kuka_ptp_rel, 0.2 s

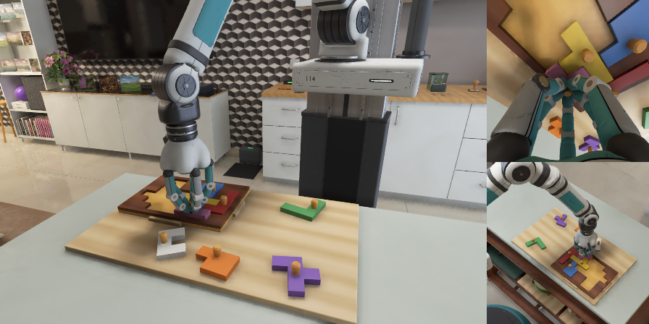R joints 18 49 97 2 34 -117, 586 -164 51, 0 2 -100, -13 99 2, 8, tips 0 -13 146, 11 -4 146, 7 9 147, -7 9 146, -12 -4 147. Torso joints 744. Camera 1006 219 376, -79 -47 -38, -50 87 -3

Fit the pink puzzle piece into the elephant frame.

PTP_REL {A1 -0.02, A2 0.40, A3 -0.12, A4 0.02, A5 -0.29, A6 0.00}
GRIP(0.0)
SET_index({index_x 0.7, index_y -0.5, index_z 1.1})
SET_ring({ring_x -0.2, ring_y -0.9, ring_z -0.9})
